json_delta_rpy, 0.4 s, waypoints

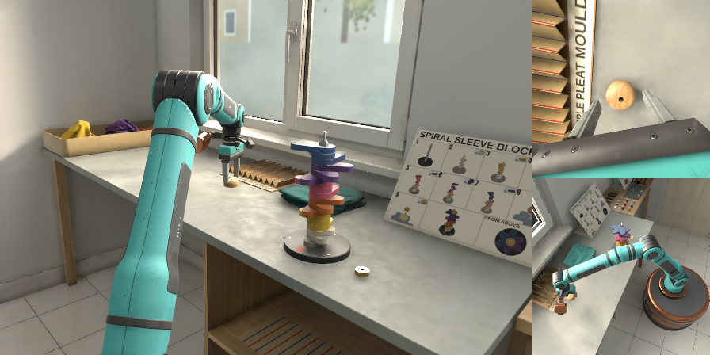R 735 560 35, 0 0 -100, -91 -41 0, 73. Base. Camera -186 -596 467, 66 70 -28, 73 -68 3

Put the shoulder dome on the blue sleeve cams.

{"arm": {"position": {"x": 0.2, "y": -0.6, "z": -20.6}}, "base": {"forward": 0.1, "left": 0.0, "turn_left": 0.0}}
